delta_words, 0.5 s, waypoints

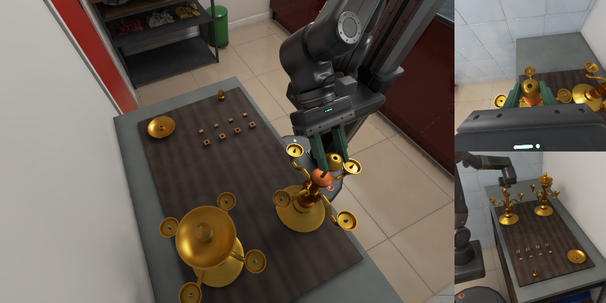R 202 406 230, 30 67 -68, -92 0 -40, 39. Base. Camera 1581, -4 84 54, 100 4 0

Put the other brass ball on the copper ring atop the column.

R down 29 close 10 B500500500
